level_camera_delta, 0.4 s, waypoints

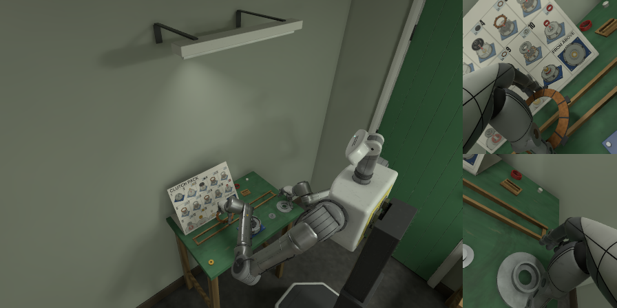R 336 1323 1229, -1 100 1, -47 -1 88, 104, tips 9 -10 133, 24 112 135, 6 112 135, -11 113 131. L -45 1275 1077, -6 100 1, 48 4 -88, 99, tips 9 6 134, 26 -109 136, 7 -109 136, -11 -44 64. Camera 1377, -1 61 80, 100 1 0

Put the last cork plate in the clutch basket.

R500500500t500500500i500500500m500500500r500500500 L594481489499484500485t499491501i500503501m500505501r500499497
